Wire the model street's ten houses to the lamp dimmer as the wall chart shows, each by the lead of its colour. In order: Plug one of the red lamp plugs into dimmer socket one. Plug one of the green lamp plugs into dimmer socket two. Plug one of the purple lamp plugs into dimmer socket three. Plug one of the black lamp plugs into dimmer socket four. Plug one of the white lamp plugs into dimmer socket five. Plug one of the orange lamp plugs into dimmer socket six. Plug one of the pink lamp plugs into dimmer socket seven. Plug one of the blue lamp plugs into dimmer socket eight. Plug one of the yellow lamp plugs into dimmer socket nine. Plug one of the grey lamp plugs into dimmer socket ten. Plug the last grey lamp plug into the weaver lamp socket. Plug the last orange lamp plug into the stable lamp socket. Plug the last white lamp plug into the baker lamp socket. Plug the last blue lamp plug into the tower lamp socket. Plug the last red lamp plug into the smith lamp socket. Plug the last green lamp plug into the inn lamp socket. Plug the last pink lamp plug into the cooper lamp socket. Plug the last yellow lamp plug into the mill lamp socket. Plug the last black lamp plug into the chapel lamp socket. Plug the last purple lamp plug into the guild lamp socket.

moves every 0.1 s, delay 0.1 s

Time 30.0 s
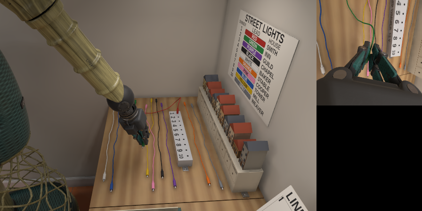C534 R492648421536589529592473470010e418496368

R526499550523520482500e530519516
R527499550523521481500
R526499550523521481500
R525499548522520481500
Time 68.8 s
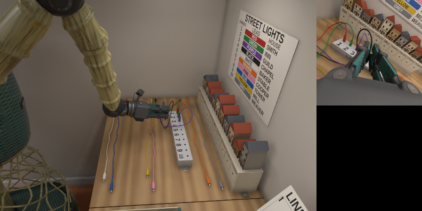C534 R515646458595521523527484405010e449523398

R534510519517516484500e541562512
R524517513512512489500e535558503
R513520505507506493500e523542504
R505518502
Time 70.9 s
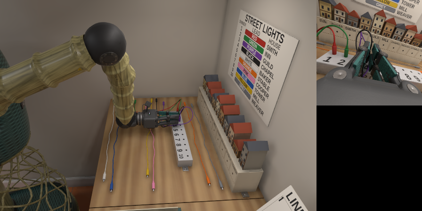C534 R522660463600500507507500400010e466552403

R500500500
hold
hold
hold
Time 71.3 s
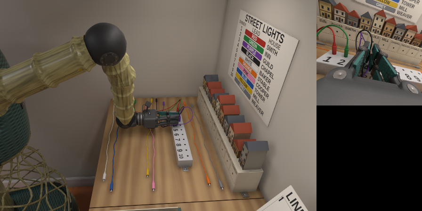C534 R522660463600500507507500400010e466552403

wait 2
R499500503
R498499505500499500500
R498499511
R498499516
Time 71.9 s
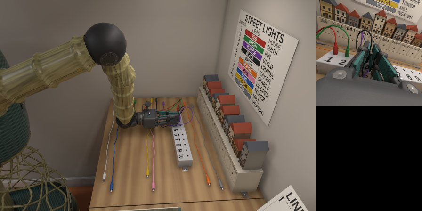C534 R522660464600500508508500400010e466553404

R498500518
R498500517
R499499511
hold
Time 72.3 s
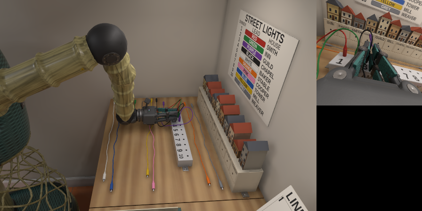C534 R521660472600500508508500400010e466554408

R500494498e497494500
R500490494
R501488484
R503490475
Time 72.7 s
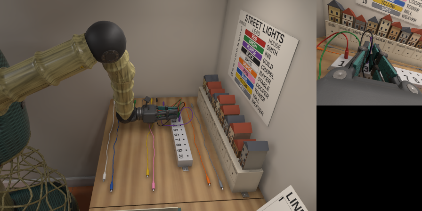C534 R521657470600500508508500400010e464550405

R510494482
R515498495e500499497
R511500502
hold
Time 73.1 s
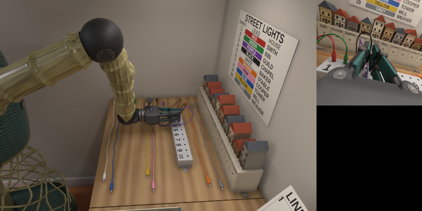C534 R526655464600500508508500400010e464549402

hold
hold
hold
R493503486
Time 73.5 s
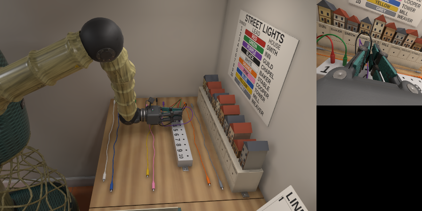C534 R526655464600500508508500400010e464549401

R488506474
R491509480500500499500
R498509493
R500507501
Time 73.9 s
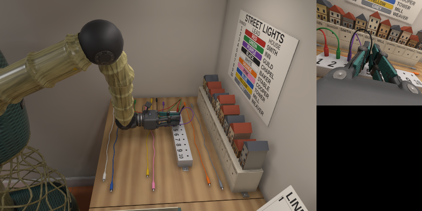C534 R523658457600500508508500400010e465551397

hold
R499499500
hold
hold
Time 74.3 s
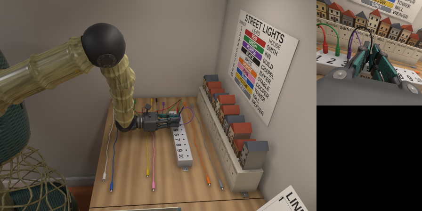C534 R523659457600499508508500400010e466551398

R500501500
R500504500e500501504
R500506500500500501500
R499505501
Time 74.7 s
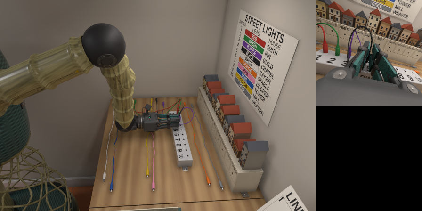C534 R523660457600499508508500400010e466552399

R500500500500500500500
hold
hold
hold
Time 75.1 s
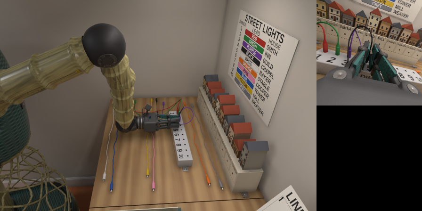C534 R523660457600499508508500400010e466552399

hold
hold
R499500503500501501500
R498499507
R497499516500500501500
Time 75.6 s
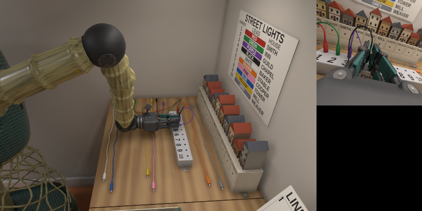C534 R522660458600500507507500400010e466552399

R498500523
R498500527e499504519
R498500526e498502520
R498499516e499502511
